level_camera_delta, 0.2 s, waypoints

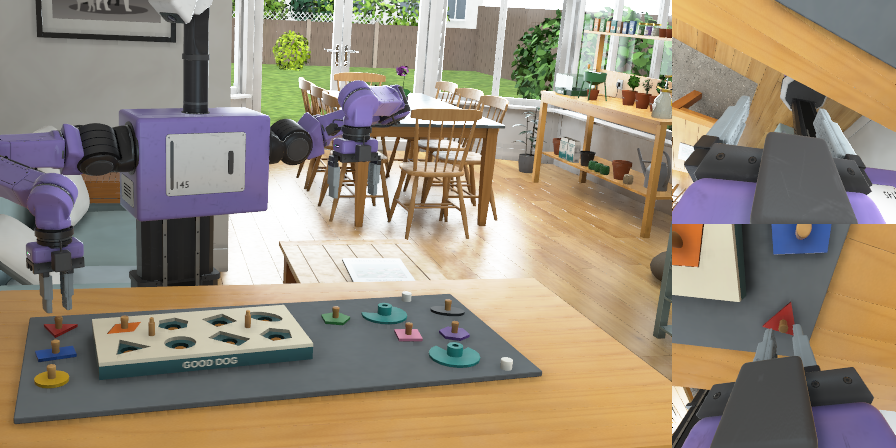R -505 590 1484, 0 100 0, -81 0 -59, 26. L 62 429 1878, 0 100 0, -88 0 -48, 94. Base. Camera 658, 1 26 96, 100 -5 0

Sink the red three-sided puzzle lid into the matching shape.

R501519502 L500500500 B500500500
